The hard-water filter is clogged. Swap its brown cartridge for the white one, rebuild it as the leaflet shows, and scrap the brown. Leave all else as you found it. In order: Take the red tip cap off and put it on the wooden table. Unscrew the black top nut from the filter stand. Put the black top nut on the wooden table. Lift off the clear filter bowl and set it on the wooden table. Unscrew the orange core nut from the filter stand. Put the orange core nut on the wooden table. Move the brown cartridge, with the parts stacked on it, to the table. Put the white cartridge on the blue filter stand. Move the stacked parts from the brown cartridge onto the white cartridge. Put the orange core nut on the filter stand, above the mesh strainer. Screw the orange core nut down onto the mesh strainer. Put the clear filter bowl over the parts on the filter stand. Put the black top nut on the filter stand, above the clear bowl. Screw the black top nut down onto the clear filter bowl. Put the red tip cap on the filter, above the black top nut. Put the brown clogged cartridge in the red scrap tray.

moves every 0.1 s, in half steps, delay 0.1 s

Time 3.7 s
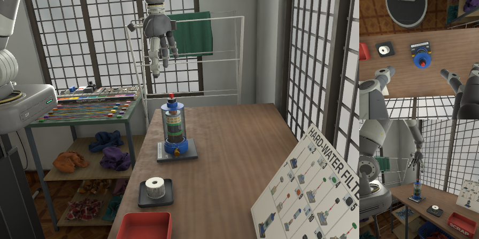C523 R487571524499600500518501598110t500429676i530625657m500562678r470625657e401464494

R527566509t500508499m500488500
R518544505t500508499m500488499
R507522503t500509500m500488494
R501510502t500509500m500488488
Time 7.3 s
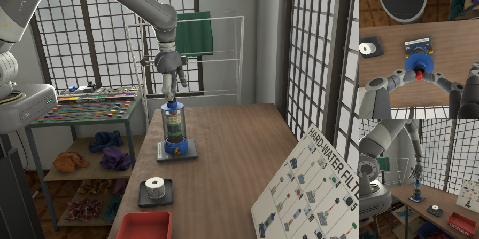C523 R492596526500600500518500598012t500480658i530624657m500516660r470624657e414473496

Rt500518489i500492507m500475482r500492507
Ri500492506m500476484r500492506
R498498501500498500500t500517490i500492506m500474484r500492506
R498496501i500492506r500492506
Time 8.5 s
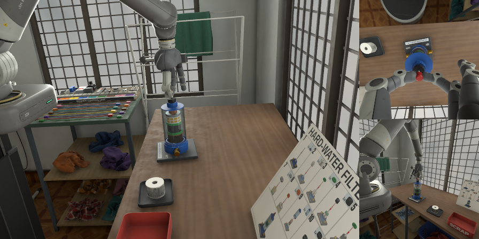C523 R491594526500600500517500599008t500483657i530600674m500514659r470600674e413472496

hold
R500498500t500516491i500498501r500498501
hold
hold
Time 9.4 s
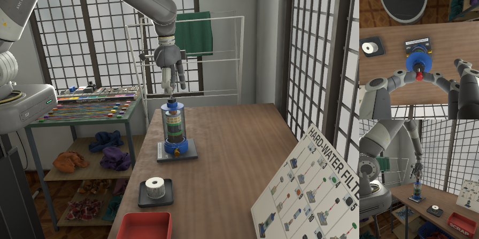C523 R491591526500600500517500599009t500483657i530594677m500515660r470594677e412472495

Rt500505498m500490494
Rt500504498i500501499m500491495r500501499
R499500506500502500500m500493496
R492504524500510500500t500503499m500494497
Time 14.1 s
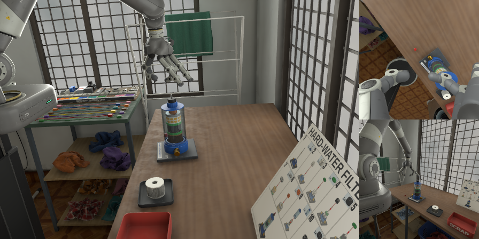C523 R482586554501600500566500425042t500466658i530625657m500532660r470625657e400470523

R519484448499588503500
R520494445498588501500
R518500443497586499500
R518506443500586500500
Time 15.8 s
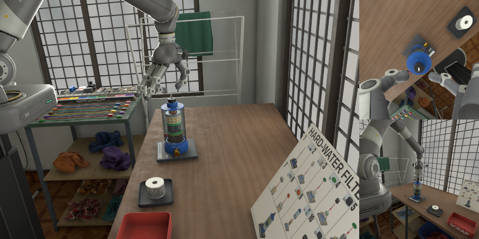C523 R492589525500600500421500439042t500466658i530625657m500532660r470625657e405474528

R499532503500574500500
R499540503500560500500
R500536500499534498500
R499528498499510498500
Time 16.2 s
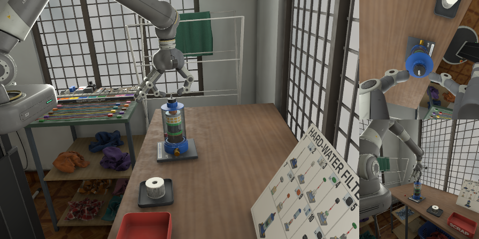C523 R492597526500600500401500486042t500466658i530625657m500532660r470625657e406479534

R497514499
R499504498
hold
hold
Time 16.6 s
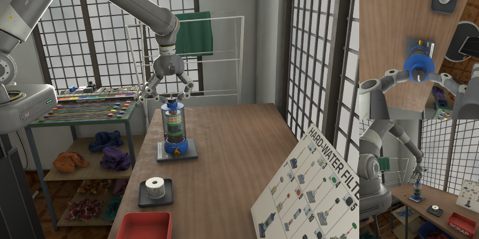C523 R491599526500600500401500487042t500466658i530625657m500532660r470625657e407479534

Rt500505500m500496500
Rt500506500m500495500
Rm500495500
Rt500504500m500495500
Rm500495500
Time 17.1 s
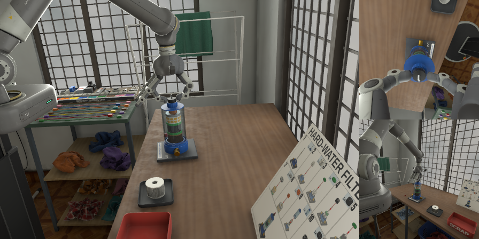C523 R491599526500600500401500487031t500472658i530625657m500526660r470625657e407479534

Rt500503500m500495500
Rt500499499m500498499
Rt500502498i500495504m500493497r500495504
Rt500505496i500493506m500488494r500493506
Rt500507497i500493506m500487494r500493506
R503498501500492500500t500508497i500492506m500486494r500492506
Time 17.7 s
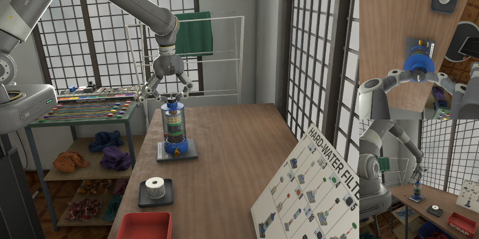C523 R491599526500600500401500487027t500473657i530620661m500523660r470620661e407479534

R503498501500450500500i500492506r500492506
R503498501500408500500i500492506r500492506
R502498499500390500500i500492505r500492505
R502498499500388500500i500492505r500492505
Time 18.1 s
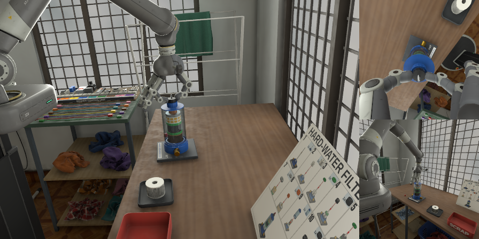C523 R491599526500600500418500443026t500474657i530610668m500523660r470610668e408477528

R503498501500390500500i500493504r500493504
R503498501501390502500i500493504r500493504
R500500500501390502500
R501500502500390500500i500495502r500496502
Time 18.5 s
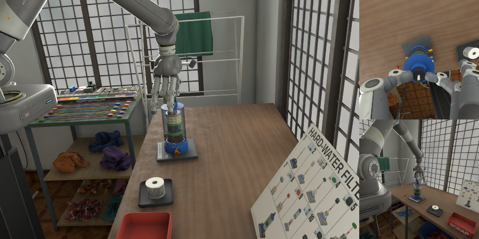C523 R491599526500600500490500401025t500474657i530601674m500523660r470601674e410475520

R501498502500390500500
R501500502500390500500i500497501r500497501
R501500502500392500500i500497501r500497501
R500500500501392502500
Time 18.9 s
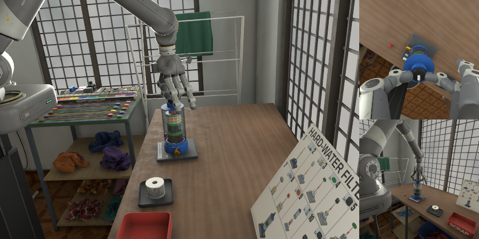C523 R492599526501600500569499427025t500474657i530597675m500523660r470597675e411474512

R500500500501392502500r500498501
R500500500500394500500
R500500500500396500500
R500500500500396500500
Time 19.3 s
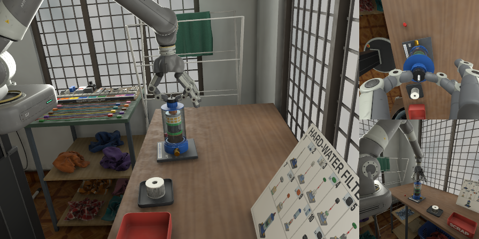C523 R492599526500600500600500502025t500474657i530595676m500522660r470595676e413474505

R500500500500396500500
R500500500500396500500
R500500500500396500500
R499500498500396500500
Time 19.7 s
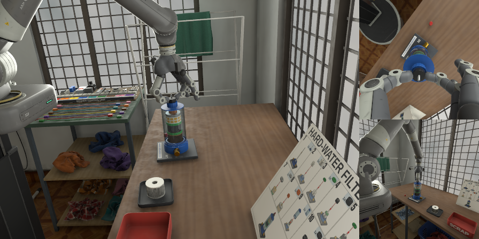C523 R492599526500600500567500574025t500474657i530595676m500522660r470595676e415474499

R499500498500396500500
R500500500500396500500
R500500500500396500500
R500500500500396500500
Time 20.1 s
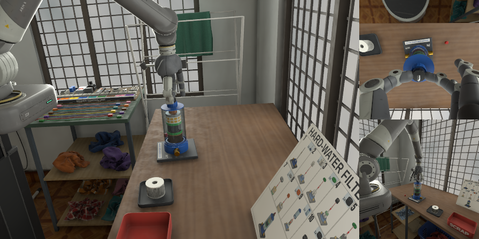C523 R491599526500600500491500600025t500474657i530595676m500522660r470595676e416475492

R502500499500396500500
R502500499500414500500
R502500499500454500500
hold
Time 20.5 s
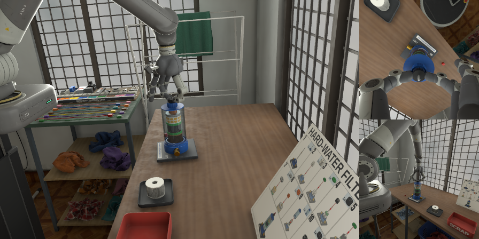C523 R491599526500600500430500571025t500474657i530595676m500522660r470595676e418477488

hold
Rt500506498m500488495
Rt500502499m500495498
Rt500499500m500501500
R502500499500508500500t500498500m500501500
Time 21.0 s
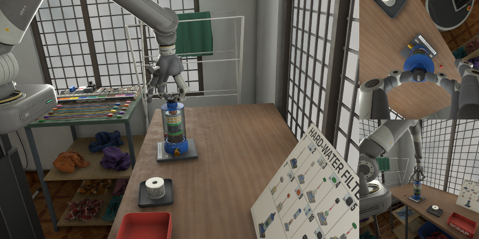C523 R491599526500600500428500570027t500473657i530595676m500524660r470595676e418477488

R500500500500546500500t500497500m500502500
R500500500500586500500t500497500
R500500500500602500500
R500500500500606500500t500499500
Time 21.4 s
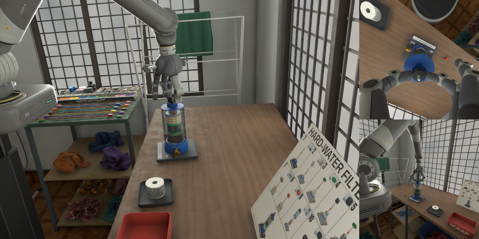C523 R492599526500600500475500597032t500471657i530595676m500526660r470595676e417475492

R499500498500606500500i500514493m500501500r500515492e491492534
R500500500500604500500t500500501i500517491r500519489
R500500500500604500500i500516490m500501500r500516490
R500500500500604500500i500514490r500513491
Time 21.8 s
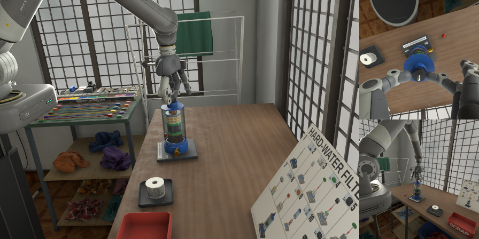C523 R492599526500600500554500584033t500470658i530610668m500527660r470611667e415474499

R500500500500604500500i500512491r500511492
R498500501500604500500r500509493
R498500501500604500500i500505496
R499500498500602500500i500503497r500503497
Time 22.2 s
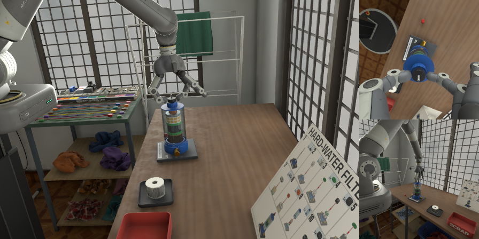C523 R492599526500600500598500518033t500470658i530622659m500527660r470623659e413474505

R500498500500604500500
R500498500500606500500
R500500500500606500500i500501499
R500500500500608500500
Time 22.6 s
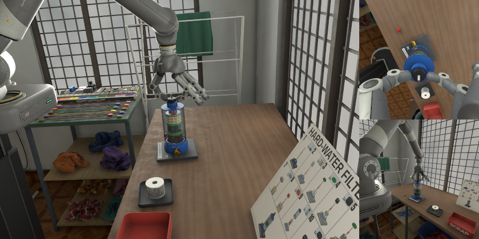C523 R492599526500600500580500440033t500470658i530624657m500527660r470624657e412474512

R500500500500608500500
R498500501499608498500
R498502501499610498500
R500500500500608500500
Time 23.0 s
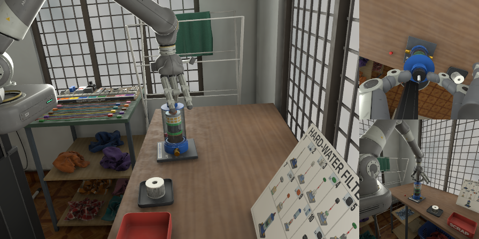C523 R491599526500600500506500400033t500470658i530624657m500527660r470625657e410474519

R502500499500608500500
R500500500500608500500
R498500501500608500500
R500500500500610500500
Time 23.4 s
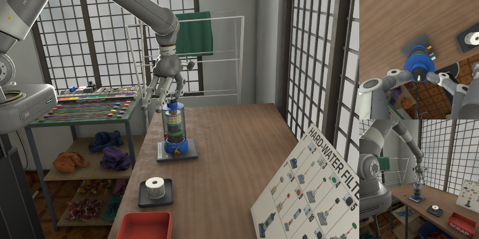C523 R491599526500600500437500422033t500470658i530624657m500527660r470625657e409476525

R500500500498612501500
R500500500498594501500
R500500500500548500500
R499500498500512500500
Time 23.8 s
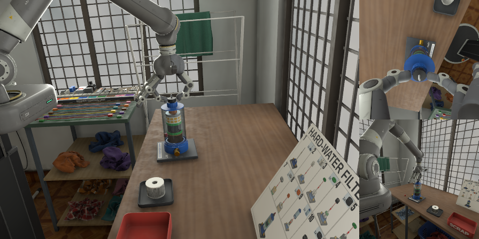C523 R491599526500600500401500487034t500470658i530624657m500527660r470625657e407479534

hold
hold
Rt500505500m500495500
hold
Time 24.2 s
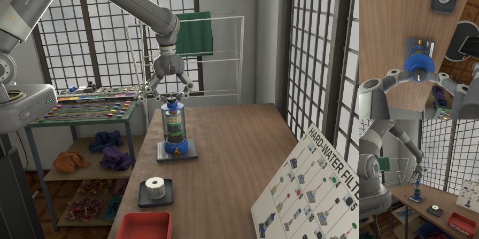C523 R491599526500600500401500487032t500471658i530624657m500526660r470625657e407479534

Rt500505500m500495500
R502500499500492500500t500499500m500499500
R502500499500450500500t500501498i500499502m500494497r500498502
R500500500500406500500t500504497i500496504m500489495r500493506
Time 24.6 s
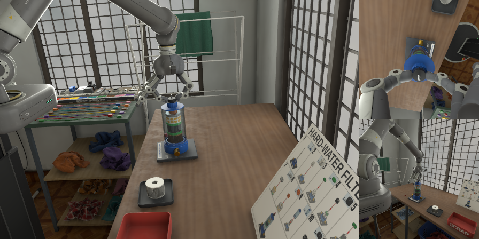C523 R491599526500600500404500471027t500474658i530625657m500524661r470624657e408479533

R501500497500390500500t500507497i500493506m500486493r500493506
R502498499502390499500i500493506r500492506
R502498499502390499500t500508497i500492506m500486494r500492506
R502498499500390500500t500507497i500492506r500492506
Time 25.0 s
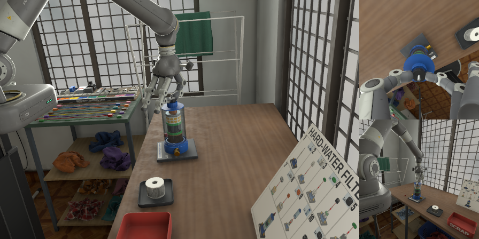C523 R491599526500600500459500409024t500475657i530616664m500522660r470615665e409475524

R503498501500390500500i500492506r500492505
R503498501500390500500i500492505r500492505
R503498501500390500500i500492505r500492505
R503500501500392500500i500493504r500492505
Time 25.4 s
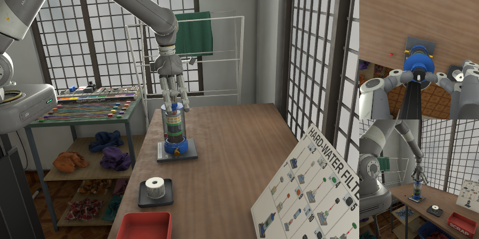C523 R491599526500600499542499409024t500475657i530606671m500522660r470605671e411474516

R501500502501392502500i500493504r500493504
R501498502501390502500
R501500502500392500500
R501500502500394500500i500497501r500498501
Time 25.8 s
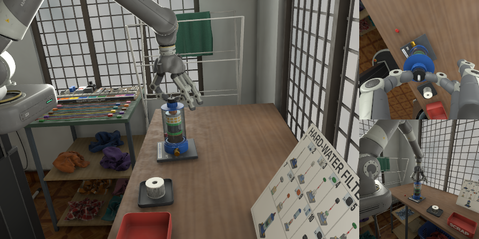C523 R491599526500600500596500472024t500475657i530600674m500522660r470599675e412473509

R501500502500396500500
R501500502501396502500
R498500501500396500500i500497501r500499500
R498500501500396500500
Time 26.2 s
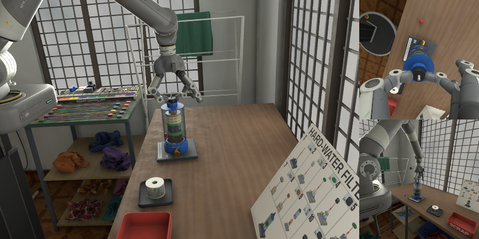C523 R492599526500600500586500551024t500475657i530597675m500522660r470597676e414473502

R498500501500396500500
R498500501500396500500r500498501
R498500501500396500500
R500500500498396501500
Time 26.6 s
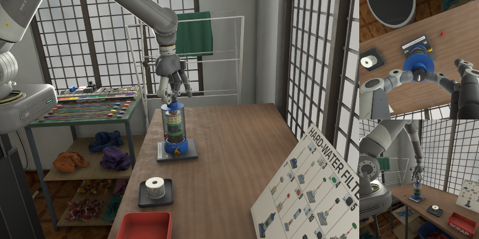C523 R492599526500600500522500598024t500475657i530595676m500522660r470595676e416474495

R499500498500396500500
R499500498500396500500
R499500498500396500500
R499500498500412500500
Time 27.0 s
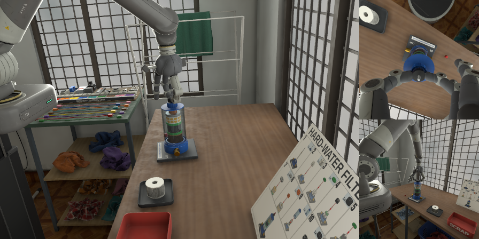C523 R492599526500600500444500583024t500475657i530595676m500522660r470595677e417476489

R499500498500454500500
hold
hold
Rt500506498m500488495
Rt500503499m500495498
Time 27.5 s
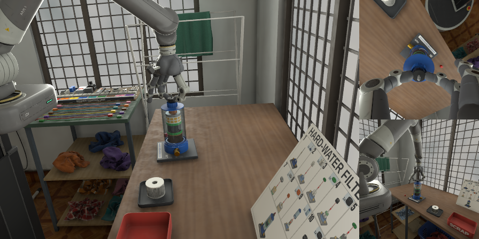C523 R491599526500600500428500570024t500475657i530595676m500522660r470595677e418477488

Rt500499500m500501500
R499500498500508500500t500498500m500502500
R499500498500546500500t500497500m500502500
R500500500500586500500t500496500m500502500
R501500502500602500500t500498500
